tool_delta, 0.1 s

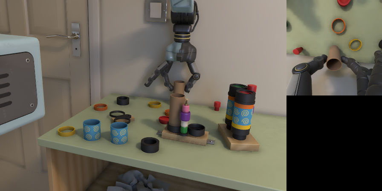R 149 281 1025, 2 100 6, -97 0 25, 39, tips 0 -33 176, 30 120 161, 0 29 178, -30 120 160. Camera 1144, 1 30 95, 100 -3 0

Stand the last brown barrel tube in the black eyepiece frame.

R504499483500499502485t500505499i500492506m500494498r500492506
